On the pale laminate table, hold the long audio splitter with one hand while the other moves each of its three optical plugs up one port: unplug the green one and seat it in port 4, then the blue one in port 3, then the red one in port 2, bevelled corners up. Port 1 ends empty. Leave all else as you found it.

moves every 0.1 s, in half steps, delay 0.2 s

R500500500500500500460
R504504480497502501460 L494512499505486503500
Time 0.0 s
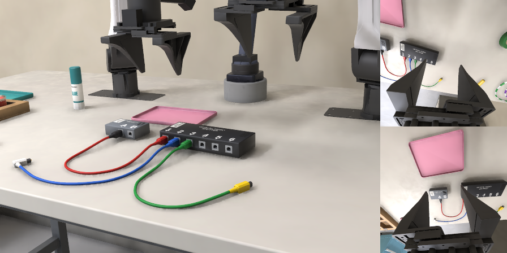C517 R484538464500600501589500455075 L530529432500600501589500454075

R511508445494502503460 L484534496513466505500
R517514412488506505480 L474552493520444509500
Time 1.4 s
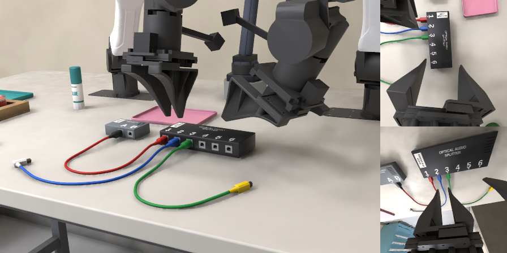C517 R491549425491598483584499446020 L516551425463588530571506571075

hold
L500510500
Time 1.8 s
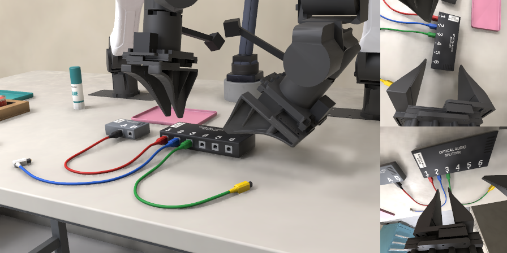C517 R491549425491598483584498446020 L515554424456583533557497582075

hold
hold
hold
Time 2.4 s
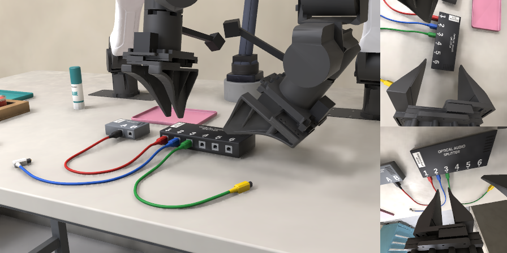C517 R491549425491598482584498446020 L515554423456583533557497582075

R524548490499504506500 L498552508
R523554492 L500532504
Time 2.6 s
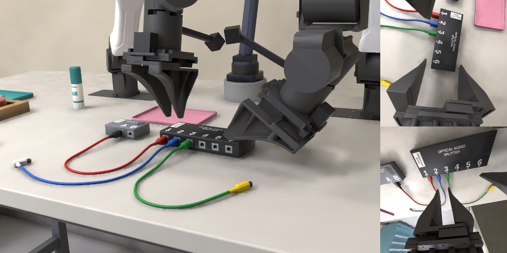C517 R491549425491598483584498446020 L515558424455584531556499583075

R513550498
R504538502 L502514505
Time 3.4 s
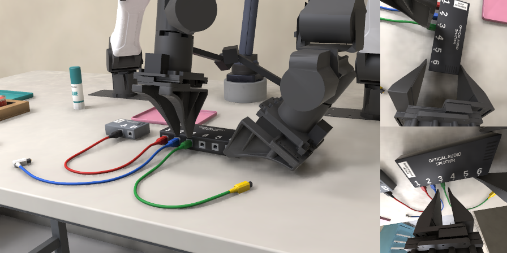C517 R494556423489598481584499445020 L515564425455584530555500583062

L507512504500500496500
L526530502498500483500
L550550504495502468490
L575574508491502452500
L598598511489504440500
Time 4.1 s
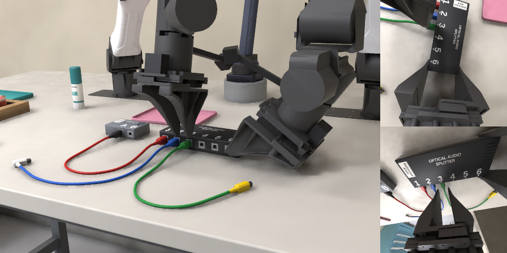C517 R494556423489598481584499445020 L516564425457585530555499583060

L648646515485504408500
hold
L646642512484506410500
hold
R501516503501502503500
R503518504499502502500
R504518502496502500500
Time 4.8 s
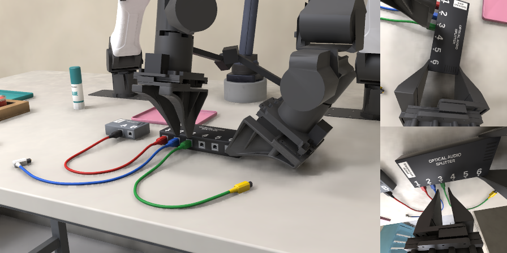C517 R494556423489598481584499445020 L516565425458586530555498583060

R504516502
R504510500
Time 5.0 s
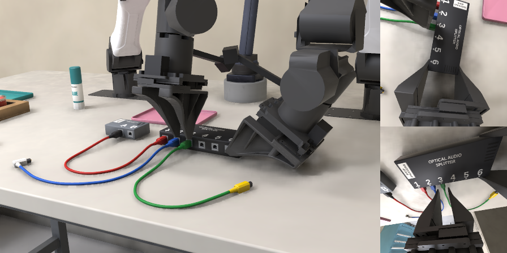C517 R494557423489598481583499445020 L516565425458586530555498583060

hold
hold
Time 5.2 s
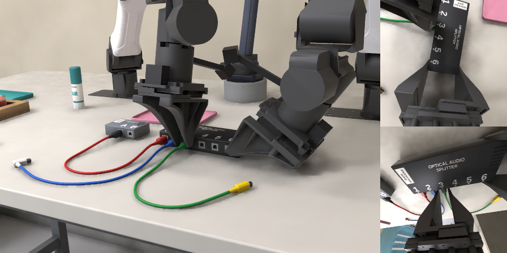C517 R494561424489598482583499444020 L516565425458586530555498583060

hold
hold
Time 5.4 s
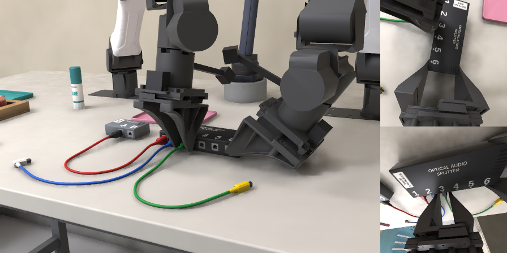C517 R494562424489598482583499444020 L516565425458586530555498583060

R504484497494502499480
hold
hold
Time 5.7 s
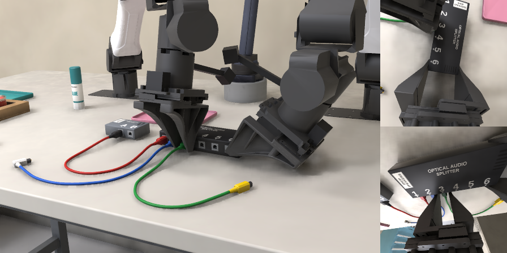C517 R494562424489598482583499444020 L516565425458586530555498583060

hold
hold
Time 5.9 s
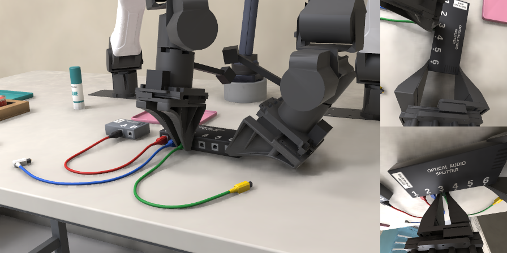C517 R494562424489598481583498444009 L516565425458586530555498583060

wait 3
R488486476488502505500 L648644515483508409500
R474486455480506508500 L652644520484510407500
R465484434472508510500 L657646525486512407500
R450482410463512514500 L659646528487516405500
R429472378451516519500 L663648535487518405500
R411460348440522523500 L667646539488522403500
R408458345439524522500 L669646540
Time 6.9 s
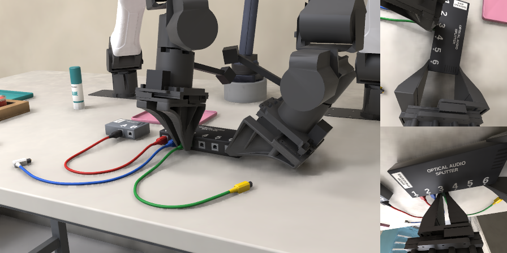C517 R493562423488597480582498443009 L516565426458586530556498583060

R429464383 L668646537
R479496464490506506500 L660648524484514406500
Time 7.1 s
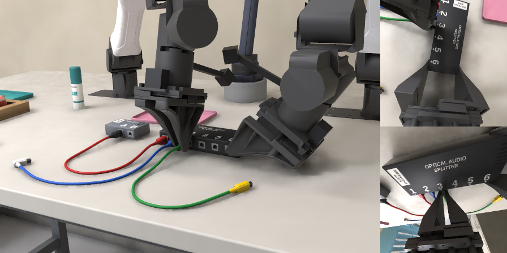C517 R491561418484595474582498442009 L516565426458586530556498583060

R526518514517494498500 L654648509482506406500
R554528535530488491500 L653650507
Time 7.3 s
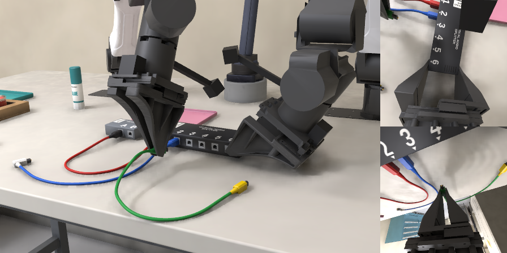C517 R483558406478589460577491437009 L516565426458586530556498583060

R573530550536482487500 L652650508482506406500
R574528553534482487500
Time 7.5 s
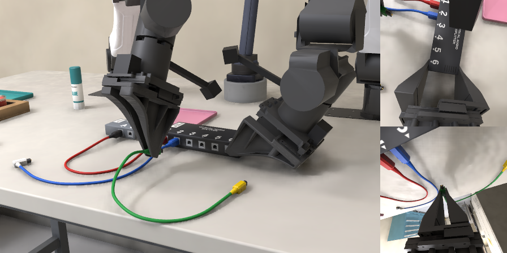C517 R484558406478590462578492437009 L516565425458586530555498583060

R561520548529486488500
R544504537515492492500
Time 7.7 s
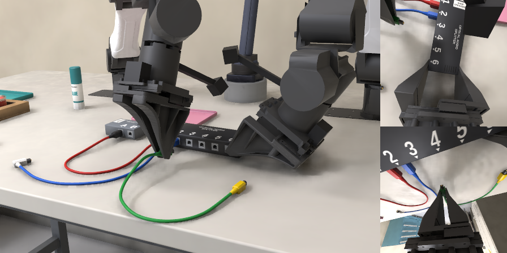C517 R489560410483594470580496440009 L516565425458586530555498583060

R532490526506498494500
R519488515500500496500
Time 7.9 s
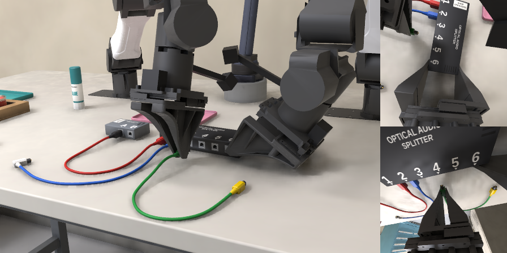C517 R494561414488597478582498444009 L516565425458586530555498583060

R512488511
hold
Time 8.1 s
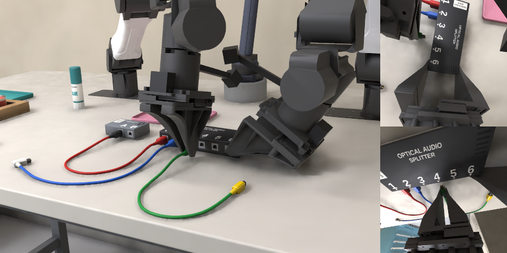C517 R497562416489597480583498444009 L516565425458586530555498583060

R510480498495500497500
hold
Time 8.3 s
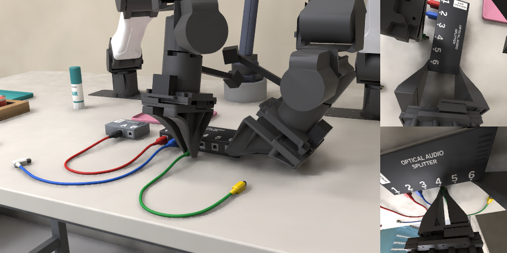C517 R497562417489598481583498444009 L516565425458586530555498583060

hold
hold
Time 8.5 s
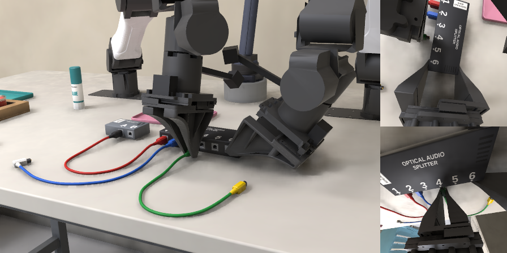C517 R497562417489598481583498444009 L516565425458586530555498583060

hold
hold
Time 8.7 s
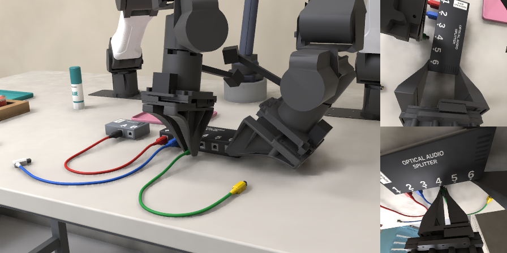C517 R497562417489598481583498444009 L516565425458586530555498583060

R511486501496498498500
R512486504
R512486507
R512488507
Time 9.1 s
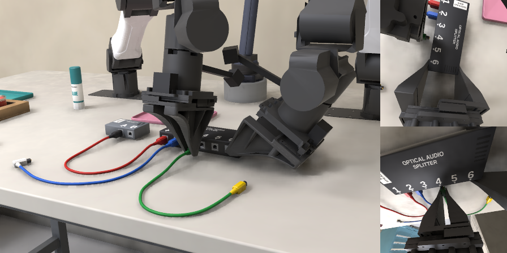C517 R498562417489598481583498444009 L516565425458586530555498583060

hold
hold
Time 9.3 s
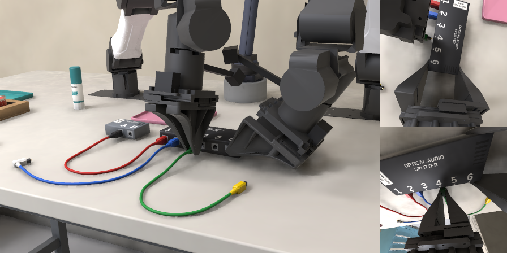C517 R498562418490598480583498445009 L516565425458586530555498583060

hold
hold
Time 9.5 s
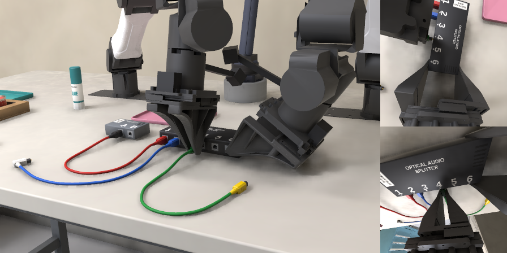C517 R499562418490598481584498445009 L516565425458586530555498583060

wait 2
R508494532508498498500 L647648501481504408500
R513500557517494498500 L642648492478500409500
R524496561519494494500 L638646487475498410500
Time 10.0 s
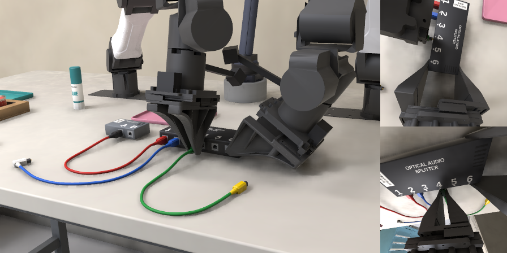C517 R499562419490598481584498445009 L516565425458586530555498583060

R537494563522494493500 L635648481475496412500
R551494591532490490500 L625646465471490414500
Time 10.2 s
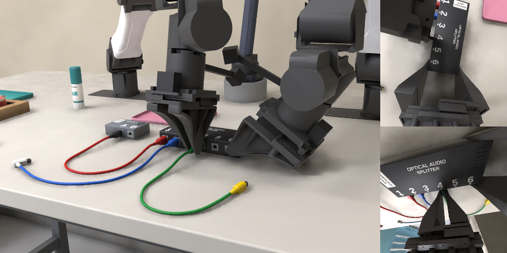C517 R499562420490598481584498445009 L516565425458586529555498584060

R566492623546488486500 L617646447466484419500
R578490659560484482500 L609644431461478420500
R593486692572482479500 L602642411457470423500
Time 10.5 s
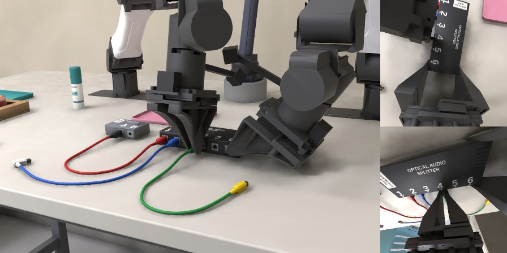C517 R499562420490598481584498445009 L516565424457586529555499584060

R604480725586480475500 L593638393453464427500
R615476752596478472500 L584634377449460430500
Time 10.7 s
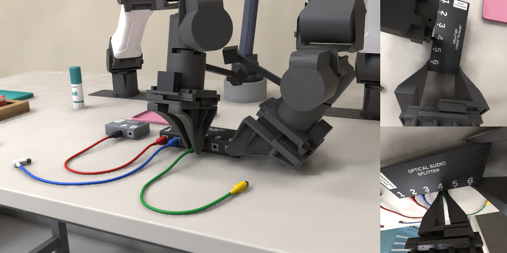C517 R500562421491598482583498445009 L516565424457586529554499584060

R613474752596478474500 L583632374448458432500
R612476750 L584634377451460431500
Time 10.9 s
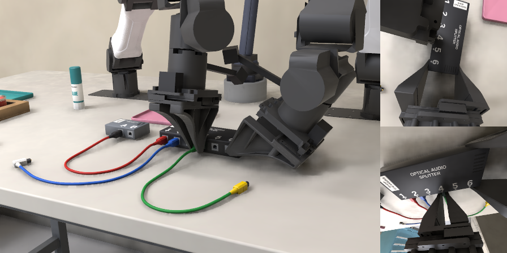C517 R501562422491598483583498445009 L516565424457586528554499584060

R599486727588480479500 L590636391453464427500
R584494699577480482500 L596642408456470425500
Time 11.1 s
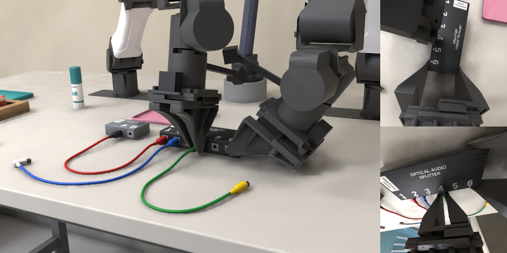C517 R501562422492598483584497445009 L516565424457586528554499584060

R574496671567482486500 L604644424460474422500
R565500641556484489500 L612648439464480419500
R554502612543486491500 L621650456468486415500
R542502583533490493500 L629652471472490412500
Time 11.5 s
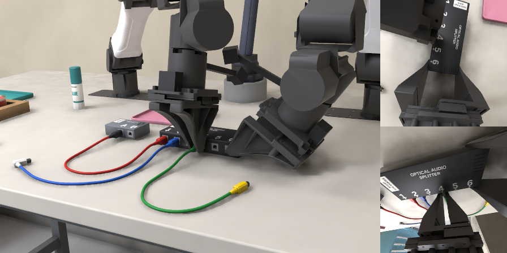C517 R501562422491598482583497445009 L516565424457586529554499584060

R529502556522492496500 L638652487475496410500
R515502526510496498500 L648652502481502408500
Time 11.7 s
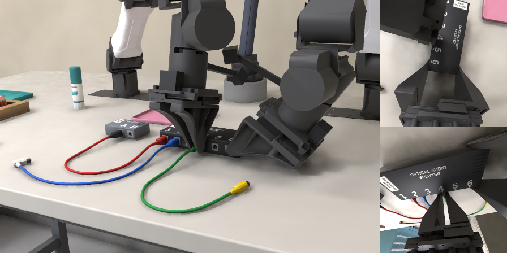C517 R501562422490598482583498445009 L516565424457586529555499584060

R501498498499500502500 L655650515484506406500
R490496476491502504500 L661650525487510405500
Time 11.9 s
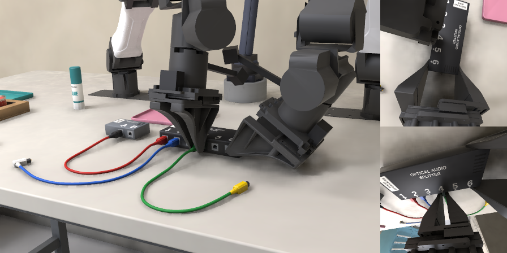C517 R500562421490598481583498445009 L516565425457586529555499584060

R493496487496500503500 L657650520
R501498498500498500500 L653650511482506406500
R504498502503498499500 L652648508
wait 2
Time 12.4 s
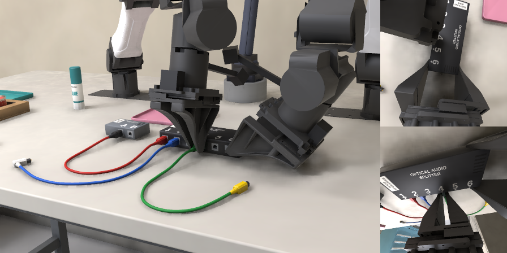C517 R500562421489597480583498444009 L516565425458586530555498583060

R502498501500498500511
hold
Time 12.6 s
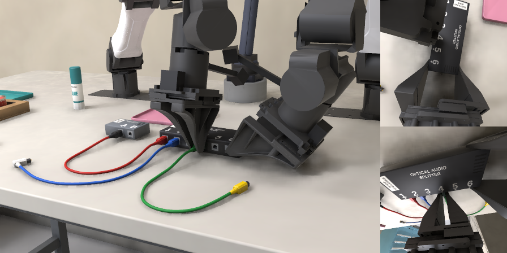C517 R500562421489597481583498444009 L516565425458586530555498584060

hold
R504500502
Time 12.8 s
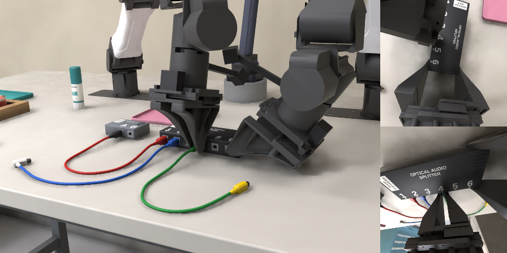C517 R500562421489597481583499444016 L516565425458586530555498583060

R502496501
R497480501502500501500
R494462503
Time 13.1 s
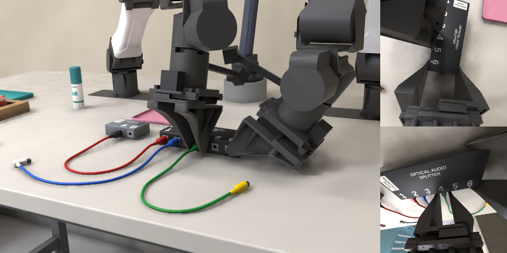C517 R500562421489597481583499444020 L516565425458586530555498583060

R475456514500498500500
R454466527496498498500
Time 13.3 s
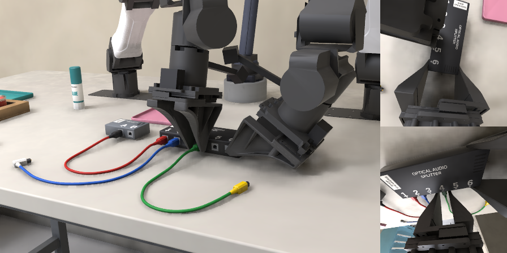C517 R499560421488598481583499444020 L516565425458586530555498583060

R443476535497498496500
R448482529
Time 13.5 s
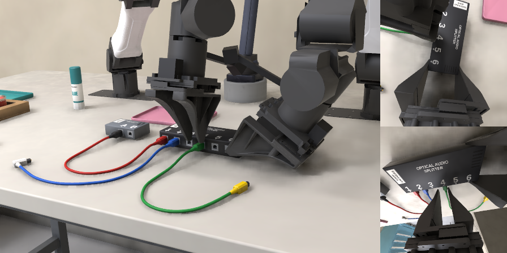C517 R497557422488597481583499445020 L516565425458586530555498583060

R467486514
hold
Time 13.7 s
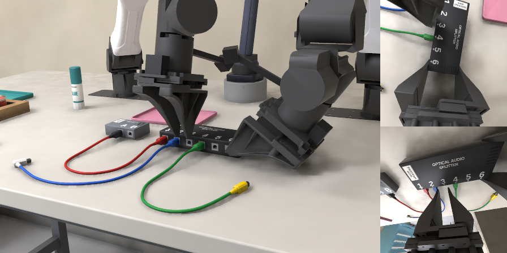C517 R492556425489598481583499445020 L516565425458586530555498583060

hold
hold
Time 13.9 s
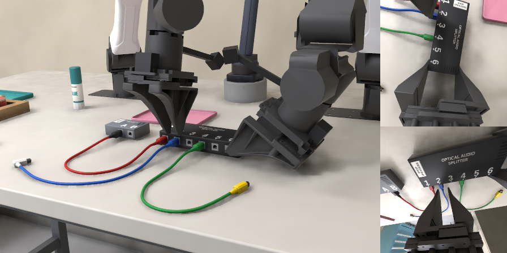C517 R490556426489598481583498445020 L516565425458586530555498583060

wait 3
R500516504500500500500
R499536506502500501500
R497540505
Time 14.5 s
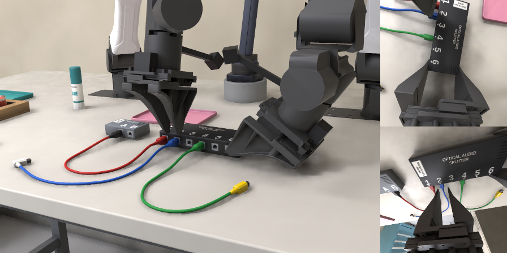C517 R490556426489597481583498445020 L516565425458586530555498583060

R497530501
hold
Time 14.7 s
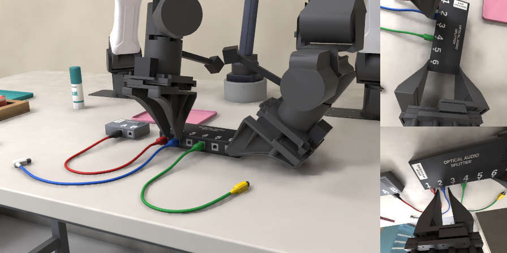C517 R490559427489598481583499445020 L516565425458586530555498583060

hold
hold
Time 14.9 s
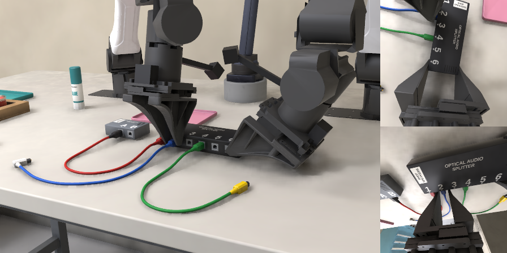C517 R489561427489598481583499445020 L516565425458586530555498583060

hold
R498508504502500501480
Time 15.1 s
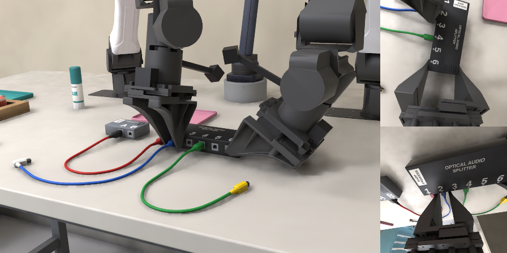C517 R489562427489598481583499445020 L516565425458586530555498583060

hold
hold
hold
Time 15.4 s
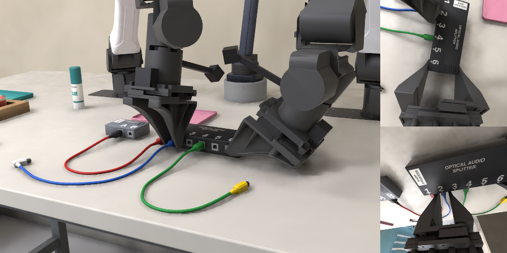C517 R490562427489598481583499445020 L516565425458586530555498583060

hold
R499508502
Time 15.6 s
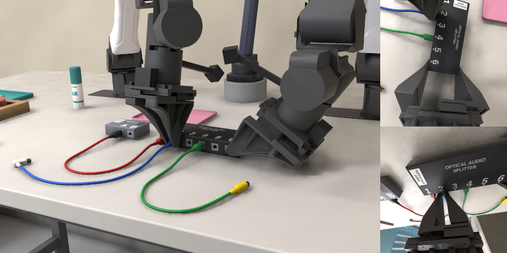C517 R489562427489598481583499445009 L516565425458586530555498583060

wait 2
R486502479491502504500 L655650515484510407500
R475498457483506507500 L657650520484512406500
R464494436474508511500 L659648525484516406500
R449488412465512515500 L661646529484518406500
R432478380451518519500 L666646534486522407500
R413468352440522523500 L669648540487526405500
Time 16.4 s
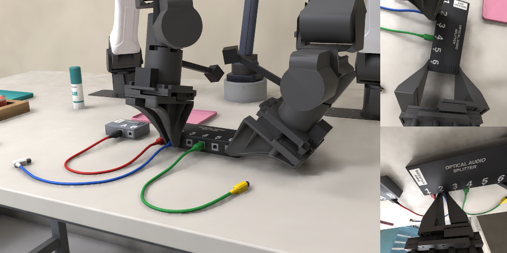C517 R489562427488597481583499445009 L516565426458586530556498583060

R412464347438522523500 L670646543
L667646539
